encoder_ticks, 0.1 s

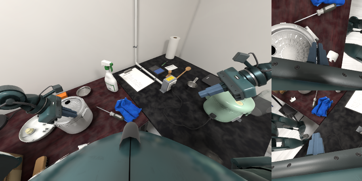R joints 87 97 -83 122 -49 69 -62, 336 -287 296, 11 70 -71, 99 -17 -1, 0. L joints 37 94 -52 132 -87 54 -28, 335 290 176, 20 -37 -91, -89 -45 -1, 4. Torso joints 400. Base. Head -2 47. Camera 109 -3 577, 68 -3 -74, -4 -100 0
3034,3153,1100,3433,1491,2831,1341,0,2465,3112,1459,3546,1058,2665,1733,4,400,0,0,2048,2020,2587

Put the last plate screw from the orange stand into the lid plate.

3034,3153,1099,3433,1491,2831,1341,3,2465,3117,1459,3548,1061,2662,1730,5,400,0,0,2048,2019,2587
